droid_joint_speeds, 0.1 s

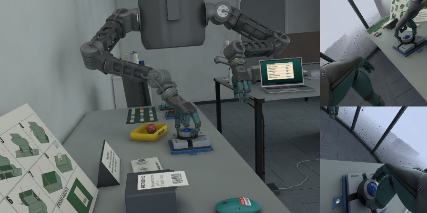R joints 59 28 -86 82 56 -39 13, 573 -27 62, 0 0 -100, 68 73 0, 51, tips 12 10 124, 24 76 125, 6 75 125, -10 43 56. L joints 7 61 -39 136 16 -73 62, 401 224 132, 1 0 -100, -100 -1 -1, 88, tips 15 5 124, 24 -98 125, 6 -99 125, -10 -40 66. Torso joints 434. Base. Camera 1637 -165 391, -98 4 -21, 6 100 -8

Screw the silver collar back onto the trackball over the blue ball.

[-0.34, -0.16, 0.32, 0.20, -1.35, -0.82, 1.87, 0.62, 0.000, 0.000, 0.000, 0.000, 0.000, 0.000, 0.000, 0.000, 0.000, 0.000, 0.000, 0.000, 0.00, 0.00, 0.00, 0.00, 0.00, 0.00, 0.00, 0.08, 0.000, 0.000, 0.000, 0.000, 0.000, 0.000, 0.000, 0.000, 0.000, 0.000, 0.000, 0.000, 0.000, 0.000, 0.000, 0.00]
